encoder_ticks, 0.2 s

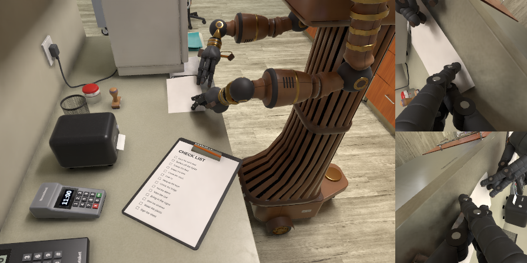R joints -16 -7 107 43 -73 -75, 414 -36 918, 32 71 -62, 26 57 78, 0, tips 0 25 141, 23 5 155, 0 38 158, -23 9 155. L joints -17 1 107 -139 62 121, 445 112 903, 47 -56 -68, -45 51 -73, 0, tips 0 -27 140, 23 -9 155, 0 -40 158, -23 -10 156. Torso joints 931. Camera 539 932 1551, -7 -73 -69, -100 10 0
1863,1970,3261,2532,1214,1192,0,0,25,141,23,5,155,0,38,158,-23,9,155,1856,2064,3265,463,2753,3425,0,0,-27,140,23,-9,155,0,-40,158,-23,-10,156,931

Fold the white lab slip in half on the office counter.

1866,1975,3231,2543,1234,1174,0,0,35,134,23,3,154,0,12,157,-23,9,156,1858,2064,3263,462,2754,3425,0,0,-38,131,23,-9,155,0,-13,156,-23,-8,155,931
